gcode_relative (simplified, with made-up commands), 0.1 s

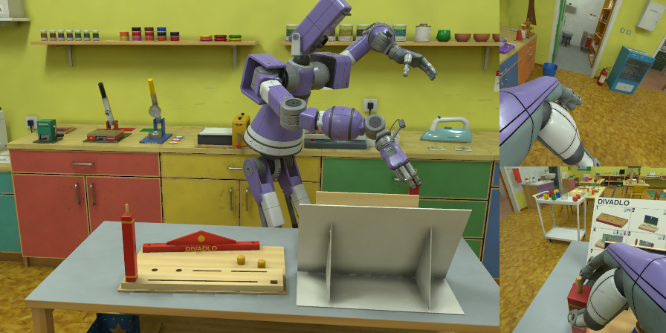R 745 -157 215, 40 38 -84, 70 -72 1, 37, tips 15 21 124, 24 73 125, 6 73 125, -10 40 66. L 477 245 513, 64 -40 -65, -53 -85 0, 96, tips 15 12 123, 21 -106 124, 4 -106 125, -13 -107 122. Base. Camera 1641 -1573 704, -75 61 -27, 63 77 0

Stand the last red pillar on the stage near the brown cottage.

T1 G91 G1 X-3.3 Y-3.6 Z18.8 A0.1 B-0.1 C0.8 S40.2
T1 M100 (thumb) 0.1 -3.1 0.0
T1 M100 (index) -1.0 3.1 0.0
T1 M100 (middle) 0.0 3.1 0.0
